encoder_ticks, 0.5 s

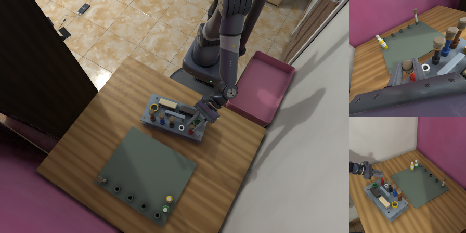R joints -34 28 113 -95 46 -46, 516 117 168, 80 -32 -50, -37 -93 0, 26. Torso joints 472. Base. Camera 824 168 1116, -31 -14 -94, -44 90 1
1660,2371,3332,966,2570,1523,26,472,0,0,2048

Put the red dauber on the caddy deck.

1660,2370,3334,964,2570,1524,43,472,0,0,2048
